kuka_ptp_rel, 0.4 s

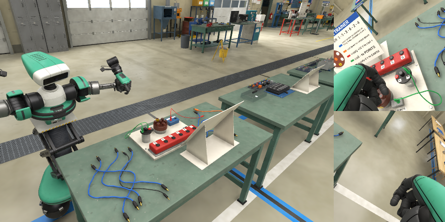R joints 143 70 -76 99 89 -107 35, 457 -358 401, 1 1 -100, 99 -14 1, 16, tips 17 25 106, 17 69 108, 6 43 74, -10 40 66, -21 39 59. L joints 96 67 -32 112 77 -112 40, 467 328 324, -1 -1 -100, -99 -14 1, 16, tips 18 -25 106, 17 -68 108, 6 -44 74, -10 -40 66, -21 -39 60. Torso joints 158. Base. Camera 1574 -400 917, -61 63 -48, 71 71 4

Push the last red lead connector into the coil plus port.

R: PTP_REL {A1 -0.11, A2 0.01, A3 -0.07, A4 -0.15, A5 -0.06, A6 0.13, A7 -0.13}
R: GRIP(16.4)
L: PTP_REL {A1 0.08, A2 -0.23, A3 -0.15, A4 -0.12, A5 -0.18, A6 -0.06, A7 0.01}
L: GRIP(15.9)
SET_base({forward 16.8, left 111.8, turn_left -0.03})
